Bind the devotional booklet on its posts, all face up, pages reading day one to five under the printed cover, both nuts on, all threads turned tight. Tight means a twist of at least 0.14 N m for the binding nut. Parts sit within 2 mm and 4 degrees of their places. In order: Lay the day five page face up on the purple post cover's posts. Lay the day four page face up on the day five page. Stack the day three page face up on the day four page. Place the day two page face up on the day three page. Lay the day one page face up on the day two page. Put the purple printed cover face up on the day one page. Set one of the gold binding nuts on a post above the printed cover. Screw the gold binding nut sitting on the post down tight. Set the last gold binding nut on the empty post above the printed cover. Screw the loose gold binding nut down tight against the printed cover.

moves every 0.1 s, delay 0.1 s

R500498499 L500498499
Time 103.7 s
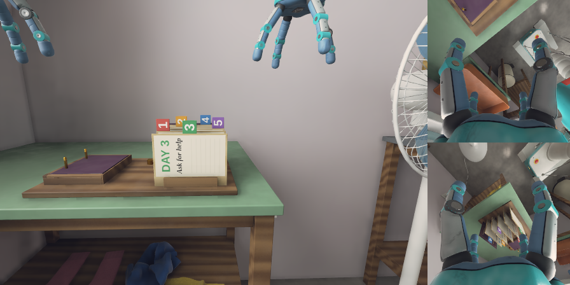C511 R536484350500600500402500478126t500427623i572500623m500572623r428500623e591443304 L424484324500600500598500520126t500573623i573500623m500427623r427500623e389443262 E488512

R500496499e501505503 L500495499
R500489498e501509507 L501488498e498501503
R500480498501500500500e500507509 L501481498e497499504
R500474499e497502508 L500476499e499492504
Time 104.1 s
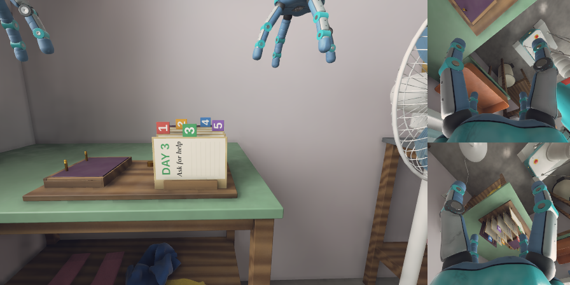C511 R536483350500600500402500478126t500427623i572500623m500572623r428500623e591447306 L424483324500600500598500520126t500573623i573500623m500427623r427500623e388446262 E488512

R501471499e495497507 L500471499e502487503
R501474499e494495505 L501473499e502487503
R500478499e494494504 L500477499e501487502
R499480499e494495504 L500480499e501488502
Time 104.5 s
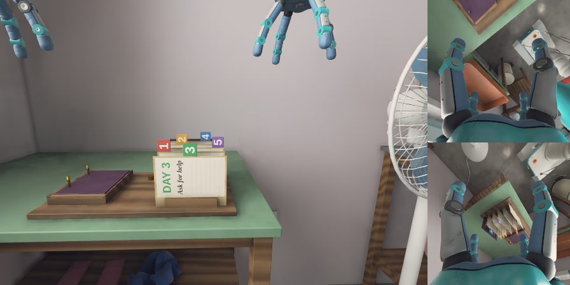C511 R536482350500600500402500479126t500427623i572500623m500572623r428500623e589456309 L424482324500600500598500520126t500573623i573500623m500427623r427500623e389451264 E488512

R500483500e495495503 L500483500e500490502
R500490500e498494502 L500490500e499494502
Le499499502
R500499499 L501500499
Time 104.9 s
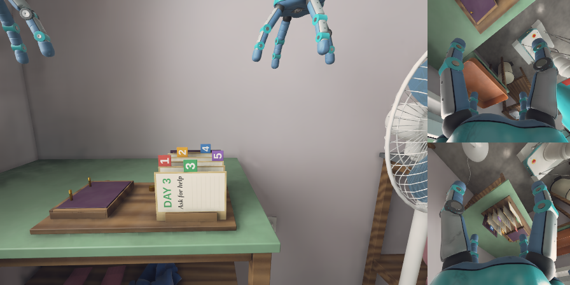C511 R535484351500600500402500479126t500427623i572500623m500572623r428500623e587462310 L424485324500600500598500520126t500573623i573500623m500427623r427500623e389454265 E488512

hold
hold
hold
Rt500508500i492500500m500492500r508500500 L499501492503504500500e490498490
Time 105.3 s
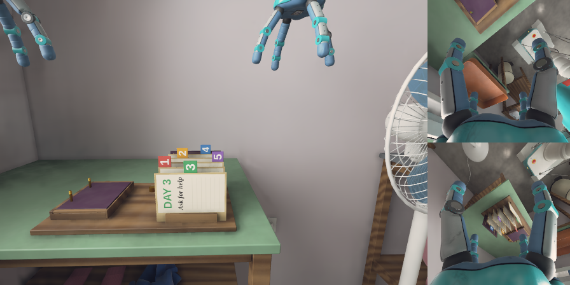C511 R535485351500600500402500479126t500427623i572500623m500572623r428500623e588462310 L424485324500600500598500520126t500573623i573500623m500427623r427500623e389455265 E488512

Rt500512500i488500500m500488500r512500500 L498506484507508499500e479497481
Rt500511500i489500500m500489500r511500500 L496510478509511499500e472501474
Rt500508499i490500499m500490499r510500499 L495513475510514499500
Rt500506500i490500500m500490500r510500500 L496514474511515499500
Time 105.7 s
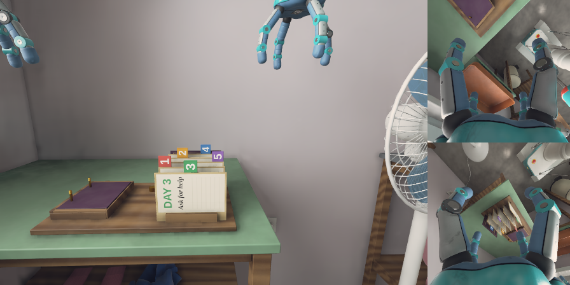C511 R535484351500600500402500479107t500440623i560500624m500560624r440500624e588461310 L423489318502599510600498507126t500573623i573500623m500427623r427500623e381454258 E488512

Rt500505500i489500500m500489500r511500500 L496514474512515499500
Rt500506500i488500500m500488500r512500500 L496514473511514499500
Rt500507500i489500500m500489500r511500500 L496514473511514499500
Rt500508500i489500500m500489500r511500500 L496514474511515498500
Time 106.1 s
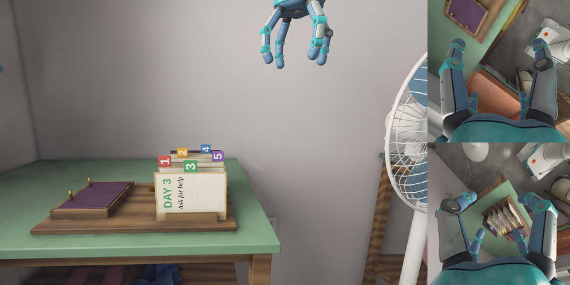C511 R535484351500600500402500479090t500446623i549500623m500549623r451500623e588461310 L421495308506597525599497487126t500573623i573500623m500427623r427500623e369458244 E488512

Rt500508500i488500500m500488500r512500500 L495514474511515499500
Rt500508500i488500500m500488500r512500500 L495514474511515499500
Rt500509500i487500500m500487500r513500500 L496513475511514499500
Rt500512500i487500500m500487500r513500500 L496512478510512499500
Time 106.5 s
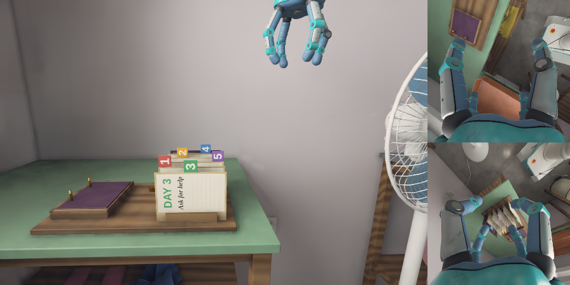C511 R535484351500600500402500479066t500456623i535500624m500535624r465500624e588461310 L420501298514591539594500465126t500573623i573500623m500427623r427500623e361461226 E488512

Rt500512500i494500500m500494500r506500500 L497509482508510499500
Rt500512500i494500500m500494500r506500500 L499504490
Rt500512500i496500500m500496500r504500500
Rt500508497i484500494m500484494r516500494 L500499500
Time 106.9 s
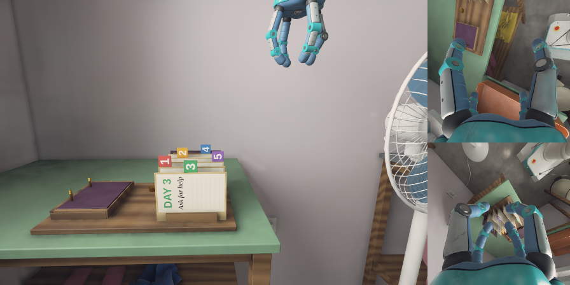C511 R535484351500600500402500479041t500470623i525500624m500525624r475500624e588461310 L419506291521586547588504453126t500573623i573500623m500427623r427500623e359461212 E488512

Rt500503499i498500499m500498499r502500499 L500499499500500500500
Rt500506498i492500497m500492497r508500497
Rt500514494i484500491m500484491r516500491 L500499499
Rt500499501i501500501m500501501r499500501
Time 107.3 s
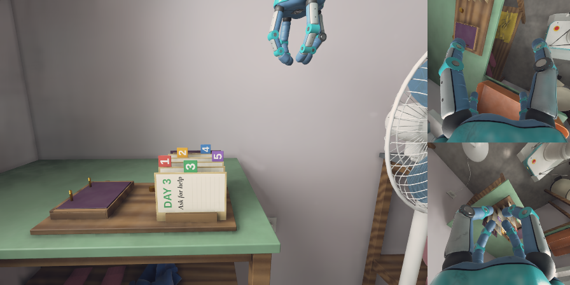C511 R535484351500600500402500479025t500478622i517500621m500517621r483500621e588461310 L419506291521586547588504453126t500573623i573500623m500427623r427500623e359461212 E488512

R500498499t500495503i510500504m500510504r490500504
R501497498t500493504
hold
R500498499i503500501m500503501r497500501
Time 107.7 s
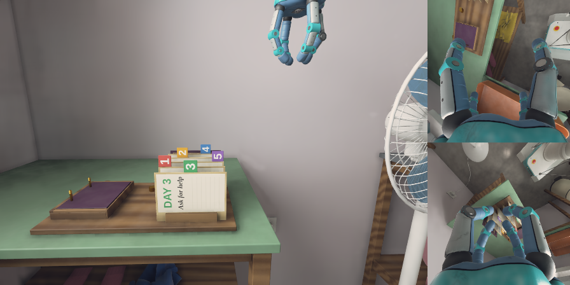C511 R536484351500600500402500479026t500479623i518500622m500518622r482500622e588461310 L419506291521586547588504453126t500573623i573500623m500427623r427500623e359461212 E488512

hold
hold
B500500504
B500500514
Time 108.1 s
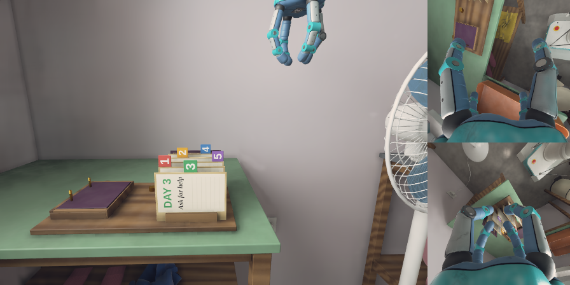C511 R536484351500600500402500479029t500478623i521500623m500521623r479500623e588461310 L419506291521586547588504453126t500573623i573500623m500427623r427500623e359461212 E488512

B500500531
R499498498 L499498498 B500501547
L499499498 B500502557
R499499501 B500504564
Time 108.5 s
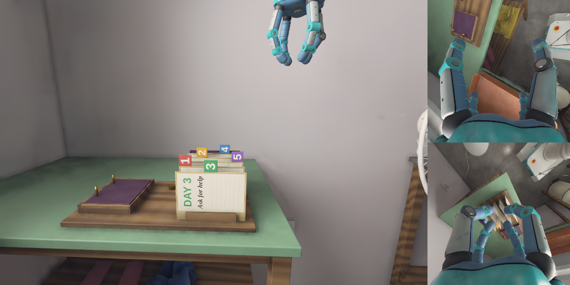C511 R535484351500600500402500478029t500478623i521500623m500521623r479500623e589461309 L418506291521586547588504453126t500573623i573500623m500427623r427500623e359461215 E488512

R499500501 L500499500 B500506569
B500508568
L499499499 B501511562
B501513554
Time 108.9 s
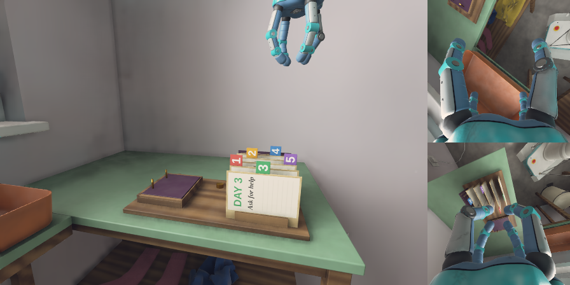C511 R535484351500600500402500479029t500479623i521500623m500521623r479500623e589461308 L418506291521586547588504453126t500573623i573500623m500427623r427500623e359461215 E488512

L500499500 B501515542
B502516529
R501498499 L501498500 B503518514
B508519501
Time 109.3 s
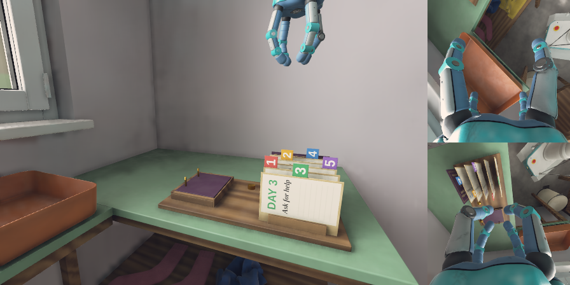C511 R535484351500600500402500479029t500479623i521500623m500521623r479500623e587461310 L418506290521586547588504453126t500573623i573500623m500427623r427500623e359460212 E488512

R502498498 L501498500 B518519497
B531519484
R500502504499500500500 L500501505 B542518479
B551517478
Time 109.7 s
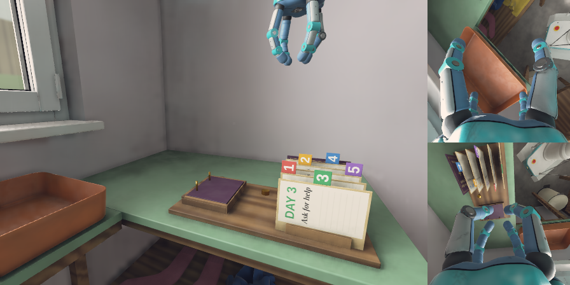C511 R535484350500600501402500478029t500479623i521500623m500521623r479500623e588461308 L418506291521586547588504453126t500573623i573500623m500427623r427500623e360461210 E488512

B558516478
B563515477
B565514477
R501499501 B565513476
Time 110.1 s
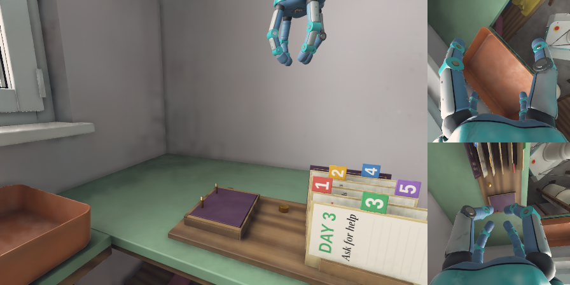C511 R535484350500600500402500478029t500479623i521500623m500521623r479500623e588461307 L419506291521586547588504453126t500573623i573500623m500427623r427500623e360461209 E488512

B562512476
B555511476
B546510476
B536510476
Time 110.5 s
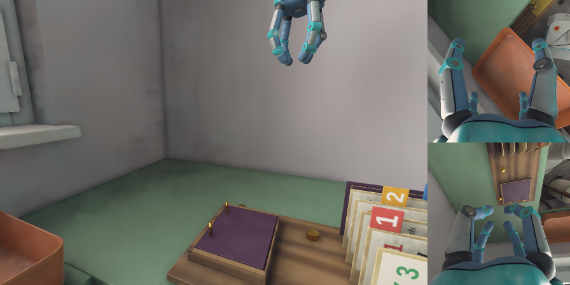C511 R536484350500600500402500478029t500479623i521500623m500521623r479500623e588461307 L419506291521586546588504453126t500573623i573500623m500427623r427500623e360461209 E488512

L501498497 B524509475
B512509475
B505509474
B503508477
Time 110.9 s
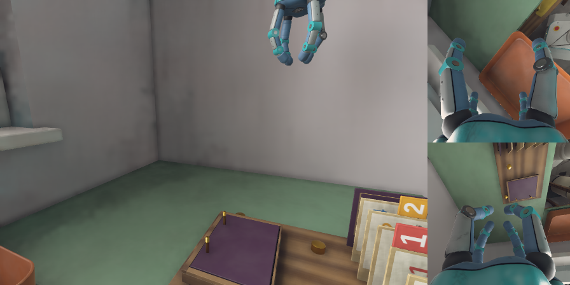C511 R536484350500600500402500478029t500479623i521500623m500521623r479500623e588461309 L419506291521586546588504453126t500573623i573500623m500427623r427500623e359460211 E488512

B502507470
B502506459
R502499500 B502505451
B502503443
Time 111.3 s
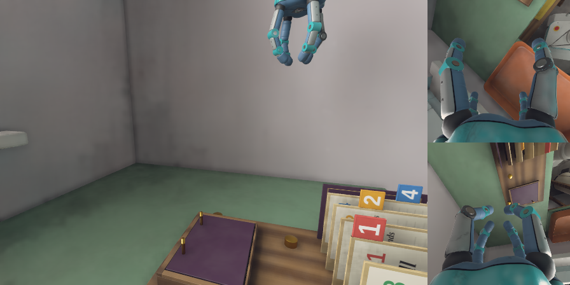C511 R536484350500600500402500478029t500479623i521500623m500521623r479500623e588461310 L419506291521586547588504453126t500573623i573500623m500427623r427500623e359461212 E488512

L500499501500501500500 B502502435
R501499500 L501499501 B502500430
B502498426
B502496423
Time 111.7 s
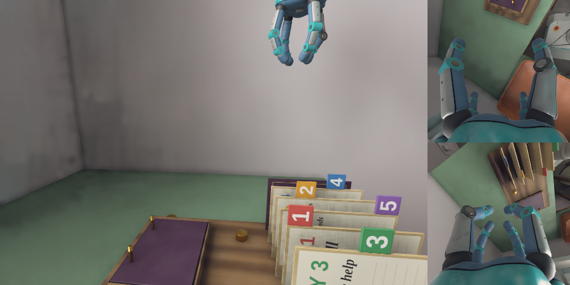C511 R536484351500600500402500478029t500479623i521500623m500521623r479500623e585461312 L419506291522586546587504452126t500573623i573500623m500427623r427500623e359461209 E488512

B502493423
B502491425
L501499500 B502489430
B501486437
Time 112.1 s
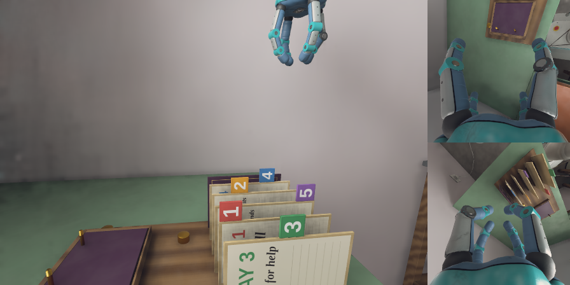C511 R536484351500600500402500478029t500479623i521500623m500521623r479500623e585461312 L419506291522586546588504452126t500573623i573500623m500427623r427500623e359461208 E488512

B500484446
B500482454
B500480462
L500499500 B500478472
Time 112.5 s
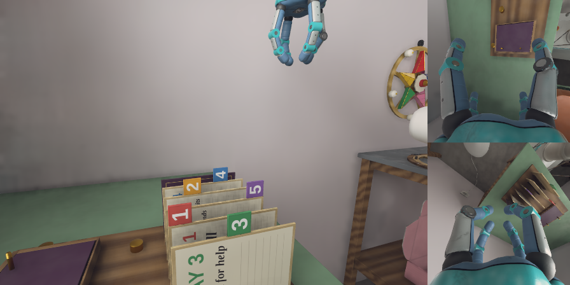C511 R536484351500600500402500478029t500479623i521500623m500521623r479500623e587461311 L419506291521586546588504452126t500573623i573500623m500427623r427500623e359461211 E488512

B500477481
L499498497
R500498498
L500498498500499500500
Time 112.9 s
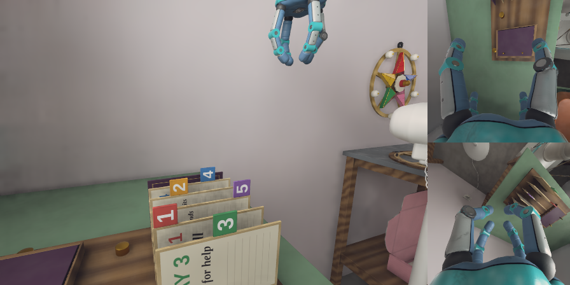C511 R536484350500600500402500478029t500479623i521500623m500521623r479500623e588461310 L419506291521586546588504452126t500573623i573500623m500427623r427500623e359461212 E488512

R499499500
hold
hold
hold
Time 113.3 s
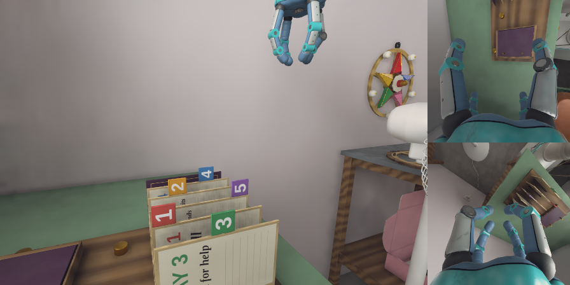C511 R536484350500600500402500478029t500479623i521500623m500521623r479500623e588461310 L419506291521586546588504453126t500573623i573500623m500427623r427500623e359461212 E488512

hold
B500500500
E510510
E535533
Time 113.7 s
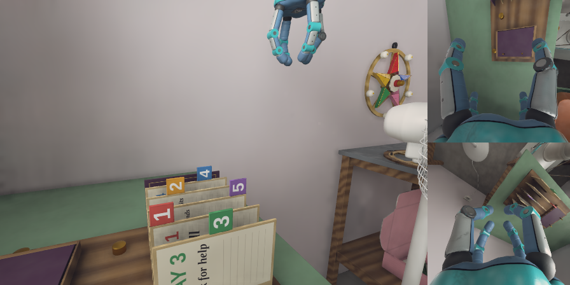C511 R536484351500600500402500479029t500479623i521500623m500521623r479500623e587461310 L419506291521586546588504452126t500573623i573500623m500427623r427500623e359460212 E489512

R497499500 L499499498 E564560
R496500502500499500500 L498500499500499500500 E582578
R498498499 E579575
L500497497 E554552
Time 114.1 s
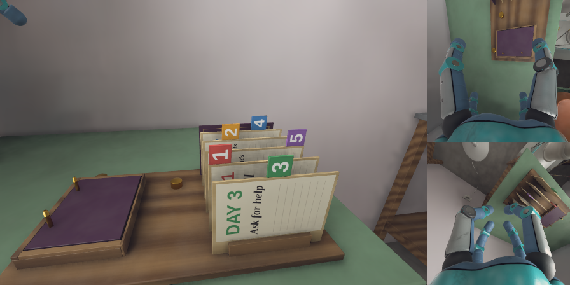C525 R566479337500600500400500504029t500479623i521500623m500521623r479500623e606456284 L437501309532586540573504432126t500573623i573500623m500427623r427500623e360455248 E503526

R502498498 L501498500
R502500499 L501499502500501500500
R502499498500501500500 L501499500
L501498498
